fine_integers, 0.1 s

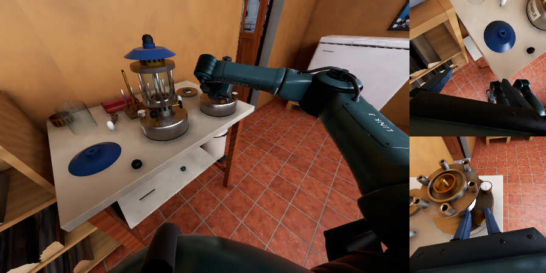R 639 -224 88, 53 -48 -70, -67 -74 0, 29. L 320 379 146, 41 -11 -91, -26 -97 0, 110. Base. Camera 112 -20 339, 75 -18 -64, -23 -97 0
63930,-22435,8802,24861,-9611,10386,2911,32031,37909,14643,29878,-3969,6602,11000,0,0,0

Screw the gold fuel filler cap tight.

63977,-22388,8702,24273,-10497,10139,1818,32034,37915,14637,29875,-3964,6602,11000,18,-15,1
